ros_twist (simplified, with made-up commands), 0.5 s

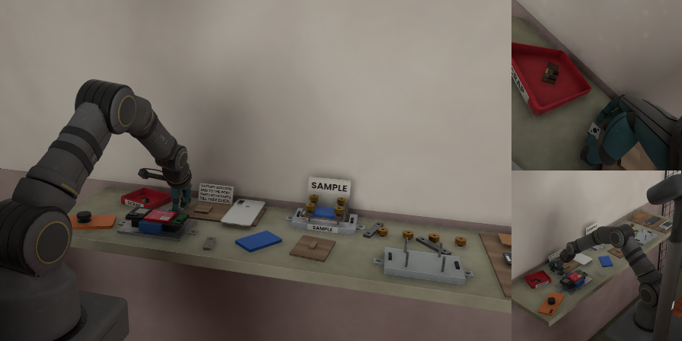R 632 -10 -2, 0 9 -100, 100 -3 0, 15, tips 14 20 90, 14 58 92, 6 36 62. Base. Camera -526 -501 512, 93 23 -30, 24 -97 2

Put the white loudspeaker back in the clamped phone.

twist: {linear: {x: 0.000, y: 0.000, z: 0.000}, angular: {x: 0.00, y: 0.00, z: 0.00}}
gripper: {position: 0.005}
thumb: {thumb_x: 0.002, thumb_y: 0.010, thumb_z: 0.000}
index: {index_x: 0.002, index_y: -0.019, index_z: 0.000}
middle: {middle_x: 0.000, middle_y: 0.000, middle_z: 0.000}
cmd_vel: {linear: {x: 0.000, y: 0.000}, angular: {z: 0.000}}
